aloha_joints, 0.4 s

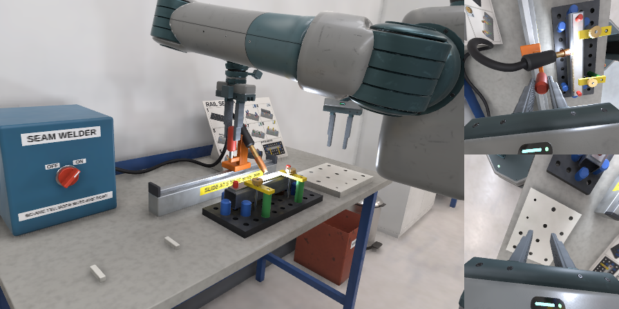R joints 81 74 -83 127 -93 89 125, 451 -397 158, 0 0 -100, 96 30 0, 44. L joints 99 11 -101 86 99 -82 -17, 624 -19 201, 0 1 -100, -100 0 0, 30. Torso joints 776. Base. Camera -98 726 444, 67 -69 -28, -71 -71 6
[1.730, 0.196, -1.754, 1.499, 1.735, -1.437, -0.297, 0.23, 1.413, 1.300, -1.456, 2.218, -1.630, 1.562, 2.186, 0.34, 0.776, 0.000, 0.000, 0.000]

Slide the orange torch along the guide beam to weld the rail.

[1.729, 0.183, -1.750, 1.487, 1.739, -1.438, -0.299, 0.00, 1.412, 1.301, -1.457, 2.218, -1.630, 1.561, 2.185, 0.34, 0.776, 0.000, 0.000, 0.000]
